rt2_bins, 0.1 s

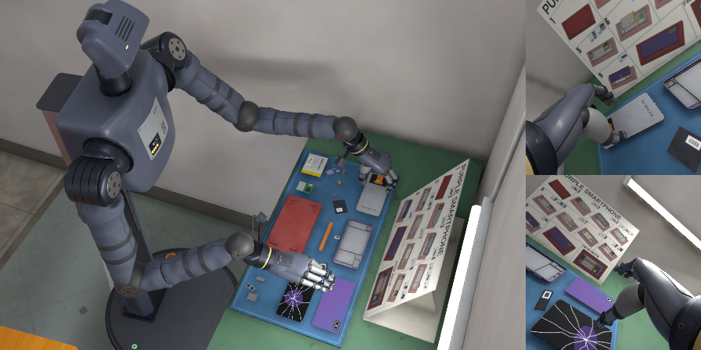R 569 -165 124, 44 5 -90, 90 -1 44, 96, tips 15 -12 123, 21 106 124, 4 106 125, -13 107 122, -28 104 102. L 683 232 64, 5 0 -100, -99 12 -5, 61, tips 15 -10 124, 23 -86 125, 6 -87 126, -10 -40 66, -22 -39 59. Camera 719 -955 1548, -20 60 -78, 96 26 -5

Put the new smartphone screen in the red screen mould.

0 128 128 128 128 128 128 0 128 128 128 128 128 128 128 128 128 128 128 128 128 128 128 128 128 126 129 130 128 77 128 128 128 128 128 128 128 128 128 128 128 128 128 128 128
